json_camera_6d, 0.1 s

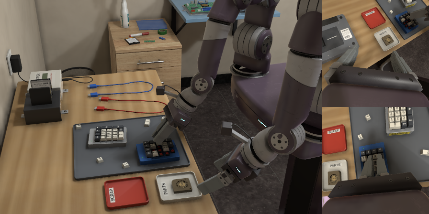R -9 95 1277, -59 75 30, -19 -49 85, 14. L 127 169 1000, -61 48 63, 48 -42 77, 94. Base. Camera 791, 0 -86 -51
{"right": {"position": [-0.009, 0.095, 1.277], "rotation": [-0.782, -0.444, -0.438, -0.195, -0.493, 0.848], "gripper": 0.014}, "left": {"position": [0.127, 0.169, 1.000], "rotation": [-0.635, -0.772, -0.025, 0.477, -0.418, 0.773], "gripper": 0.094}, "base": [0.000, 0.000, 0.000]}

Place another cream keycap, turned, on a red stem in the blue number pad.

{"right": {"position": [-0.010, 0.098, 1.278], "rotation": [-0.782, -0.444, -0.437, -0.195, -0.493, 0.848], "gripper": 0.010}, "left": {"position": [0.127, 0.169, 1.000], "rotation": [-0.636, -0.771, -0.025, 0.477, -0.418, 0.773], "gripper": 0.094}, "base": [0.000, 0.000, 0.000]}
